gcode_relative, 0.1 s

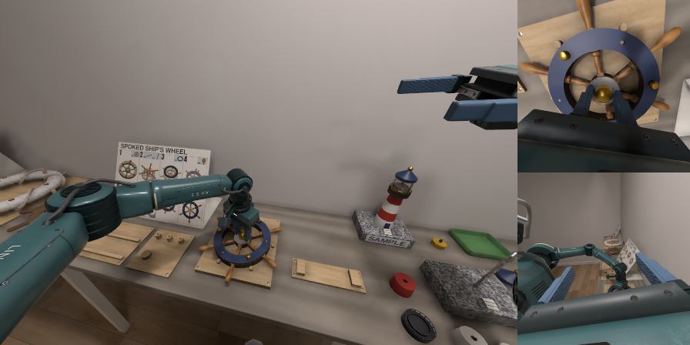R 373 -246 486, 19 98 -7, 97 -18 13, 110. L 514 43 45, 0 0 -100, 64 77 0, 36. Base. Camera 119 -2 517, 86 -2 -51, -2 -100 0

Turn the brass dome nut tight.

T2 G91 G1 X0.0 Y0.1 Z0.0 A-0.4 B0.0 C5.9 S43.5
